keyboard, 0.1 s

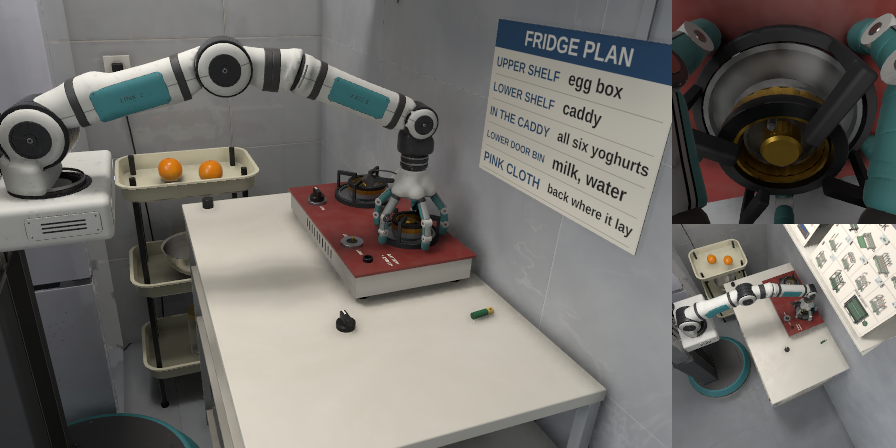R 175 540 1137, 0 100 0, 79 0 62, 139, tips 0 -78 147, 74 -24 146, 46 62 147, -45 63 147, -74 -23 147. Base. Camera 626, 1 42 91, 100 -2 0

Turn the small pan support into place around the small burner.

> a1 r13 s1 z12
